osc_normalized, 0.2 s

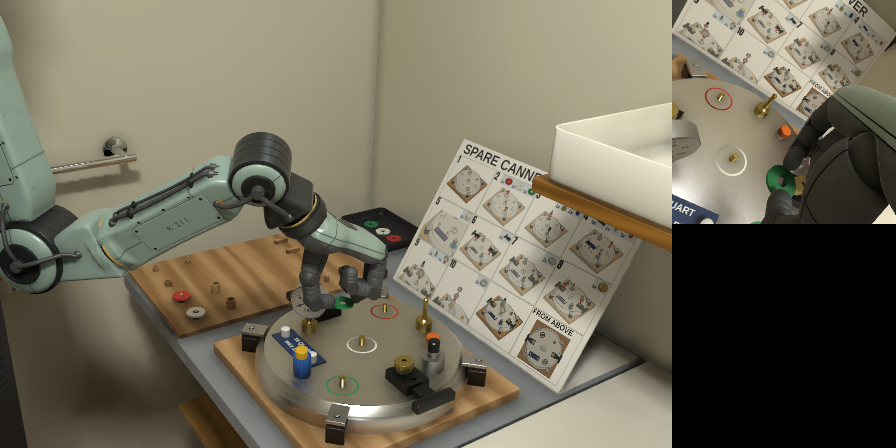R 142 -495 158, 0 -2 -100, 57 -82 2, 12, tips 23 34 129, 23 77 131, 8 53 80, -13 50 71. Base. Camera -766 -605 696, 90 13 -41, 15 -99 3

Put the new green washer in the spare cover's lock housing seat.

[-0.175, -0.035, -0.090, 0.015, -0.011, 0.098, 1.00, 0.000, 0.000, 0.000, 0.000, 0.000, 0.000, 0.000, 0.000, 0.000, 0.000, 0.000, 0.000, 0.000, 0.000, 0.000]
